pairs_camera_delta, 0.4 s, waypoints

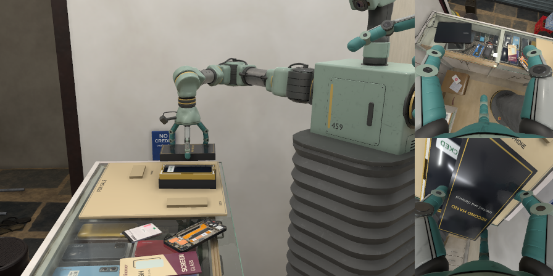R -65 33 1440, 2 95 32, 0 -32 95, 120, tips 0 -74 146, 55 33 148, -56 33 147. L 276 -95 598, -74 67 4, -53 -62 58, 142, tips 0 82 147, 71 -41 147, -71 -41 147. Base. Camera 552, 0 -96 -29

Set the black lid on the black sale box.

R: position x=+0 y=+1 z=-5 rotation rx=-0.1 ry=+0.0 rz=-0.1 grip=-15 thumb thumb_x=+0 thumb_y=+9 thumb_z=+2 index index_x=-3 index_y=-6 index_z=+0 middle middle_x=+3 middle_y=-7 middle_z=+1 | L: position x=+1 y=-1 z=+1 rotation rx=+0.0 ry=+0.0 rz=+0.1 | base forward=+0 left=+0 turn_left=+0.0
